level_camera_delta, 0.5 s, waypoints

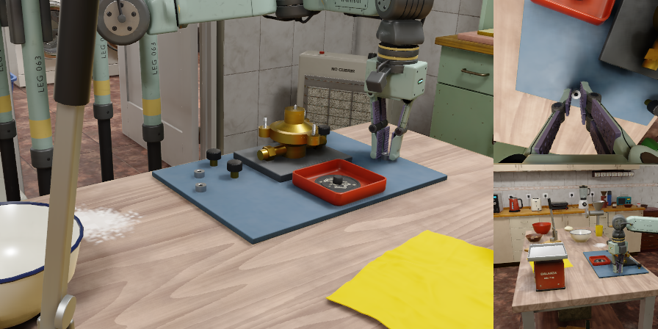R 244 341 970, 0 100 0, -80 0 60, 14. Camera 371, 1 36 93, 100 -2 0

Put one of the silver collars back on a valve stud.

R490459502500500500496
